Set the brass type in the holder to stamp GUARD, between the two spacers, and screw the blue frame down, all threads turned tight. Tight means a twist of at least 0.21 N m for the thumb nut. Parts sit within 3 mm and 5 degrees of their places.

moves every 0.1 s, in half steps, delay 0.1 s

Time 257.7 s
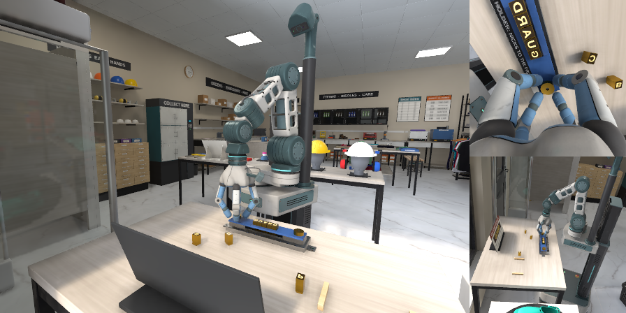C507 R505569422500600500401500487034t500473657i526500658m500526657r474500658e546456457

R502500501502390501500
R498500499502390501500
R498500499500392500500
R500498500500392500500
R499500502500390500500
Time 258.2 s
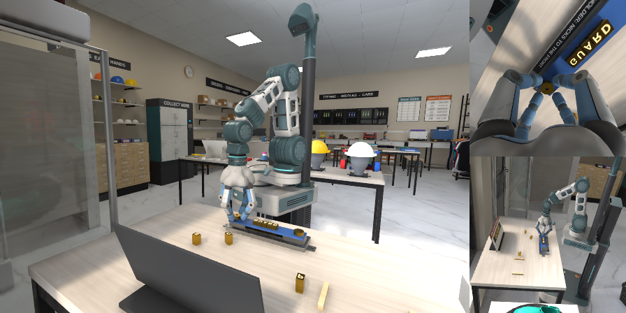C507 R505569422500600500456500410034t500473657i526500658m500526657r474500658e546456457

R500500500500390500500
R500500500500390500500
R500500500500390500500
R500500500500390500500
R500500500502392501500
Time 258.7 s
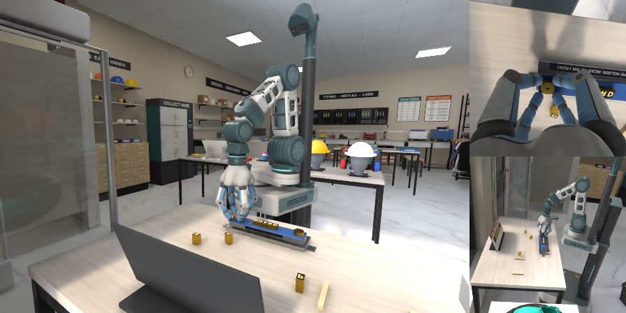C507 R505569422500600500543500410034t500473657i526500658m500526657r474500658e546456457

R500500500502392501500e507504500
R500500500500390500500
R502500504500390500500
R497500500500392500500
R498500499500398500500
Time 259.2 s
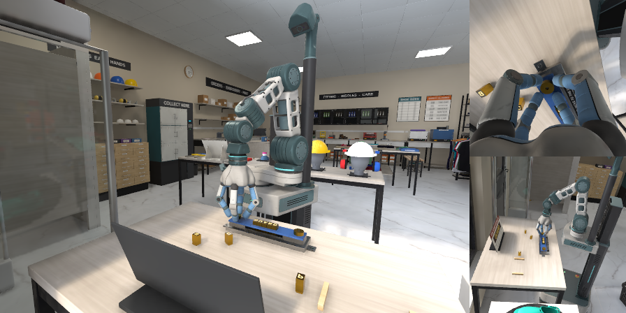C507 R505569423500600500600500496034t500473657i526500658m500526657r474500658e546456457

R502498501500434500500
R500498500500474500500
hold
hold
hold
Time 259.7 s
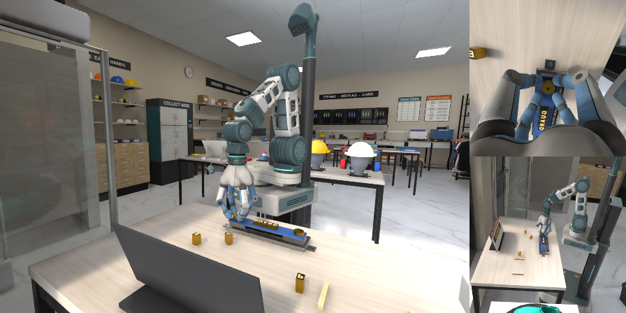C507 R505569422501600500594499535034t500473657i526500658m500526657r474500658e546456457

hold
hold
R499502502
hold
hold
R500500500
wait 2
Rt500504500i495500500m500495500r506500499
hold
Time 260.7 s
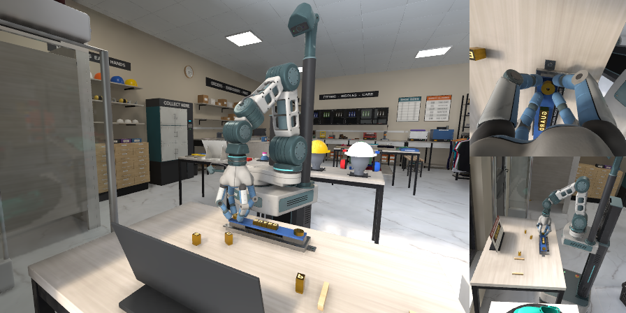C507 R505569423500600500594499534033t500474657i526500658m500526657r474500658e546456457

Rt500504500i495500500m500495500r506500500
Rt500504500m500499500r505500500
R500500500t500504501i500500499m500501500r499500500
Rt500500499i497500499m500497499r503500499
Rt500503498i491500496m500491496r509500496
Rt500507496i485500494m500485494r515500494
Rt500509496i483500492m500484493r517500492
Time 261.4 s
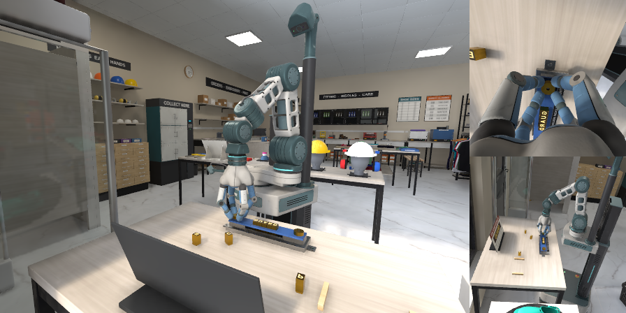C507 R505569423500600500594499534025t500478657i522500658m500522657r479500658e546456457

Rt500506498i488500495m500489496r511500495
R500500500500524500500
R500500500500568500500m500490495
R500500500500600500500
R500500500500610500500t500507497i487500494m500488494r513500494
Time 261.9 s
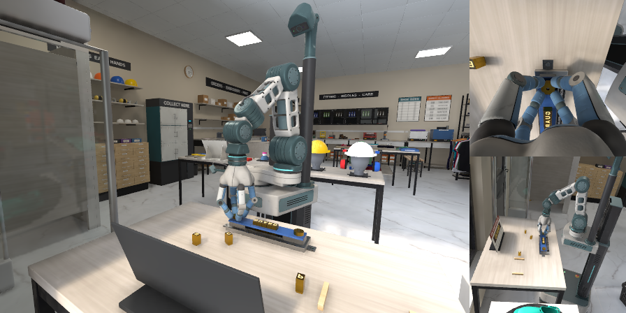C507 R505569423500600500600500504023t500479657i521500658m500521657r480500658e546456457

R500500500500612500500t500508496i485500493m500487494r514500493
R500500500500612500500i484500492m500485493r516500492
R500500500500612500500t500508496
R500500500500614500500
R500500500500614500500
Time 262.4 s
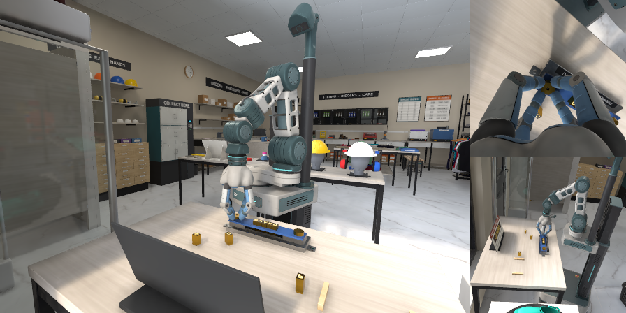C507 R505569423500600500556500417022t500480657i521500657m500521657r480500657e546456457

R500500500500612500500
R500500500500612500500
R500500500498612499500
R500500500498612499500
R500500500500612500500
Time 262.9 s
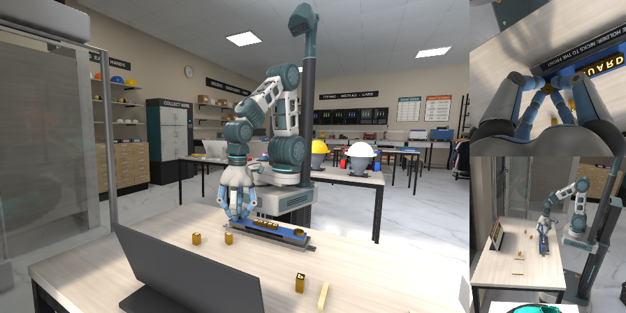C507 R505569423500600500469500405022t500480657i521500657m500521657r480500657e546456457

R501500498500612500500
R500498500500614500500
R498498499498614499500
R498500499500612500500
R500500500500612500500
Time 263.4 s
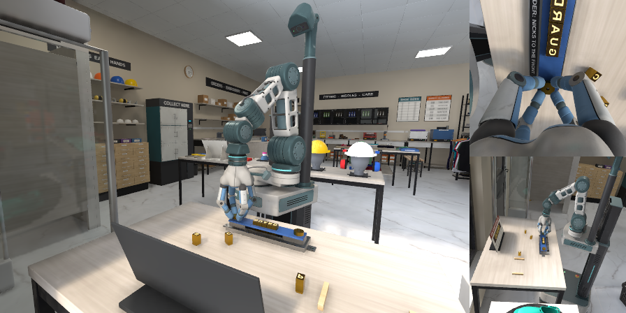C507 R505569423500600501403500477022t500480657i521500657m500521657r480500658e546456457

R500498500499612502500
R498498499499612502500
R498500499500612500500
R498500499498612499500
R498498499497614500500
